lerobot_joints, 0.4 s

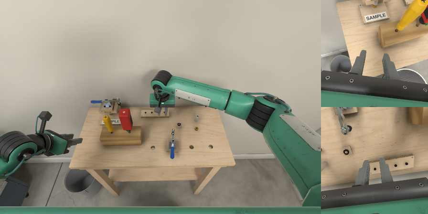R joints 65 14 -81 80 -117 88 -115, 612 -8 108, 3 -2 -100, 1 100 -2, 22. L joints -22 54 6 133 -133 62 8, 441 348 159, 56 -25 -79, -41 -91 0, 36. Torso joints 794. Base. Head 0 50. Camera 132 2 731, 64 0 -77, 0 -100 0
{"right_j1.pos": 64.7, "right_j2.pos": 14.5, "right_j3.pos": -81.1, "right_j4.pos": 80.3, "right_j5.pos": -116.7, "right_j6.pos": 88.0, "right_j7.pos": -114.8, "right_grip.pos": 20, "left_j1.pos": -22.5, "left_j2.pos": 53.7, "left_j3.pos": 6.1, "left_j4.pos": 133.5, "left_j5.pos": -132.8, "left_j6.pos": 61.8, "left_j7.pos": 7.9, "left_grip.pos": 33, "t1.pos": 794.5, "forward.pos": 0.0, "left.pos": 0.0, "turn_left.pos": 0.0, "pan.pos": 0.0, "tilt.pos": 50.1}

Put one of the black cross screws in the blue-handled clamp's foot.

{"right_j1.pos": 65.3, "right_j2.pos": 5.5, "right_j3.pos": -81.5, "right_j4.pos": 58.9, "right_j5.pos": -114.7, "right_j6.pos": 82.2, "right_j7.pos": -127.7, "right_grip.pos": 20, "left_j1.pos": -22.5, "left_j2.pos": 53.7, "left_j3.pos": 6.1, "left_j4.pos": 133.6, "left_j5.pos": -132.9, "left_j6.pos": 61.8, "left_j7.pos": 8.0, "left_grip.pos": 33, "t1.pos": 794.4, "forward.pos": 0.0, "left.pos": 0.1, "turn_left.pos": 0.0, "pan.pos": 0.1, "tilt.pos": 50.0}
